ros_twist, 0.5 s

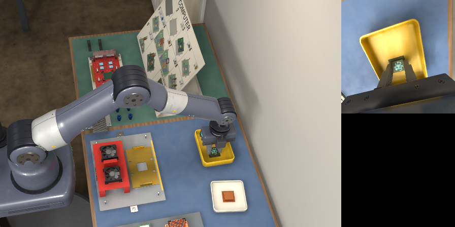R 656 -2 840, 0 0 -100, 100 0 0, 29. Base. Camera 236 -845 2269, 17 57 -80, 98 -21 6

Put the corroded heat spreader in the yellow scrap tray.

twist: {linear: {x: 0.000, y: -0.001, z: 0.006}, angular: {x: 0.00, y: 0.00, z: 0.00}}
gripper: {position: 0.042}
cmd_vel: {linear: {x: 0.000, y: 0.000}, angular: {z: 0.000}}
